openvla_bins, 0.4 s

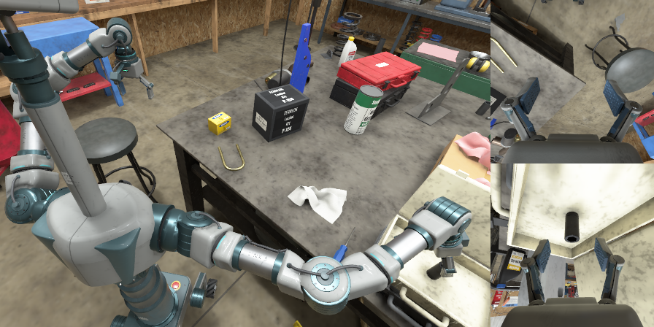R 540 265 685, 41 68 61, 10 -70 71, 70. L -398 -249 909, -6 69 72, -99 -16 6, 96. Base. Camera 1728, 6 -69 -72

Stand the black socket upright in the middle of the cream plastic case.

109 90 92 128 128 128 185 128 128 128 128 128 128 255 128 128 128
